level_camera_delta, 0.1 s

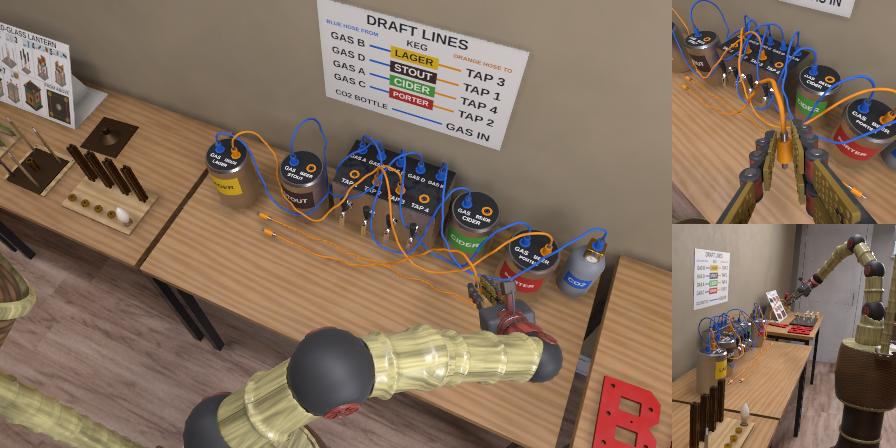R 249 1105 510, -14 64 76, 98 -2 20, 16. Base. Camera 2242, -5 85 53, 100 6 0

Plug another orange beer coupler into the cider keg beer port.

R514471551527520503484 B500500500
